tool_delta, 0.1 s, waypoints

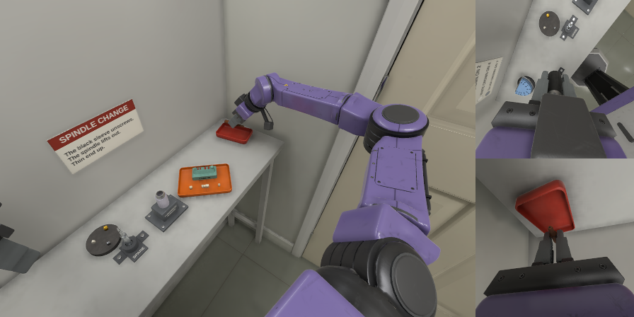R -13 471 679, -49 80 35, -57 1 -82, 12. L -304 305 125, -4 98 17, 97 7 -23, 27. Base. Camera 533, 0 69 72, 100 0 0

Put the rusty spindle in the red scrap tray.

R501500501500500499489 L499500500500500500473 B500500499
